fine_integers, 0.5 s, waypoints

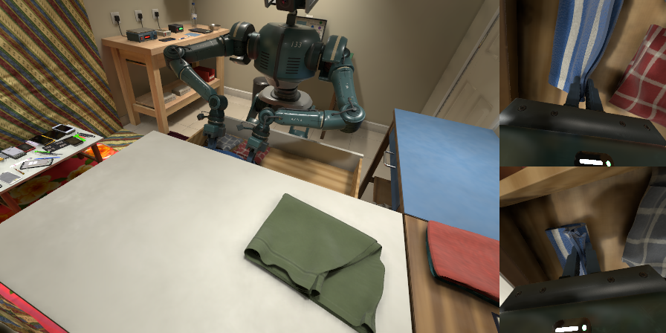R 457 -153 680, 36 2 -93, -93 -3 -36, 12. L 462 24 680, 35 -15 -93, -94 -1 -35, 11. Base. Camera 1177 286 1275, -74 -26 -62, -39 92 7
45728,-15329,68001,-20467,19874,-3575,1199,46227,2416,68031,-20660,21052,-5339,1149,0,0,0

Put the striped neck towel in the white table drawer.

44276,-15398,67941,-20046,19445,-4218,983,44628,2386,67830,-20133,20584,-5977,823,40,62,-2
